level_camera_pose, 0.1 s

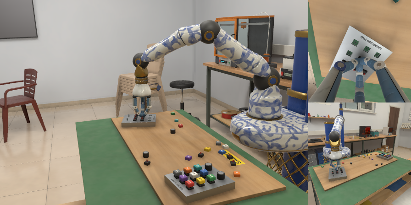R -70 404 1338, -2 100 1, -3 1 -100, 0, tips 0 -5 147, 6 2 146, -6 4 147. Base. Camera 462, -1 25 97, 100 4 0
R483601584498600501497501400000t500500500i500500500m500500500 B500500500

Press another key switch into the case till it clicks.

R483602584499600501497501400000t500505498i495498497m506497497
